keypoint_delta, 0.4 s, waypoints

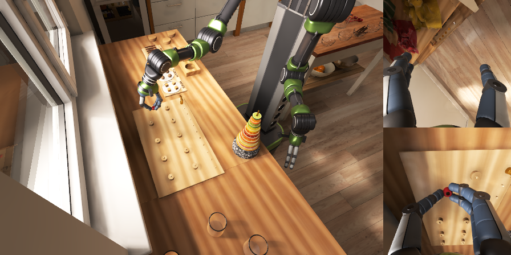R -187 730 690, 3 100 -3, 90 -2 44, 8, tips 0 -14 145, 12 12 147, -12 11 146. L 482 922 521, -8 89 -45, 40 45 80, 126, tips 0 75 145, 12 -74 147, -12 -74 147. Base. Camera 1640, 0 79 61, 100 0 0

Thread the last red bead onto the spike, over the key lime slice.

R595441458511500502493500499t500506498i500495498m500495498 L500500500 B500500500
